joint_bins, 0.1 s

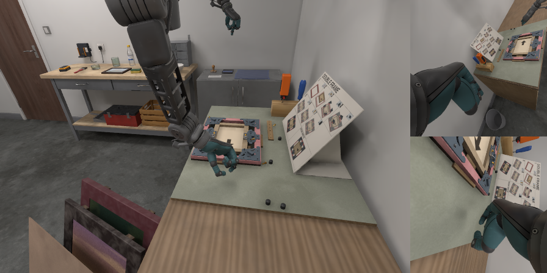R joints -20 86 -62 108 -59 -47 80, 222 -518 918, 33 -62 -71, 76 62 -19, 9, tips 18 29 107, 18 64 107, 6 43 74, -10 40 66. L joints 39 109 -53 122 127 -45 -55, 379 401 1246, 0 0 -100, -58 82 0, 0, tips 21 -44 80, 17 -48 125, 6 -44 75, -10 -40 66. Torso joints 600. Base. Camera 133 -1050 1392, 3 86 -52, 100 -6 -5

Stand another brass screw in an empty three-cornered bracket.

131 131 130 131 129 137 129 26 128 128 128 128 128 128 128 128 128 128 128 128 128 128 128 128 128 128 128 0 128 128 128 128 128 128 128 128 128 128 128 128 128 128 128 128
